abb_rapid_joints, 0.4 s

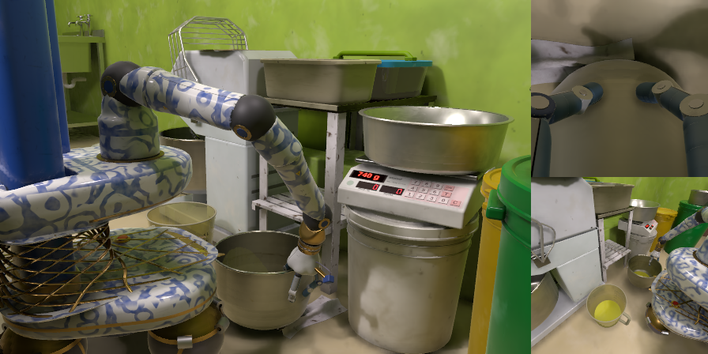R joints 71 94 36 78 -54 37 -164, 391 -254 141, 1 28 -96, -84 53 14, 36, tips 0 -26 147, 22 13 147, -23 13 147. Torso joints 136. Camera -414 -1027 769, 64 72 -26, 75 -66 1
MoveAbsJ [70.7,94.4,35.6,78.5,-54.0,36.7,-163.5], vmax, fine, tool0;
g_MoveTo 36.4;
Set_thumb [0.0,-26.3,146.7];
Set_index [22.4,13.3,147.0];
Set_middle [-22.6,13.4,147.1];
Set_torso [135.9];

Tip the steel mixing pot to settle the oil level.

MoveAbsJ [70.2,95.8,35.2,77.1,-54.3,36.0,-163.8], vmax, fine, tool0;
g_MoveTo 36.1;
Set_index [22.5,13.5,146.9];
Set_middle [-23.0,13.6,147.0];
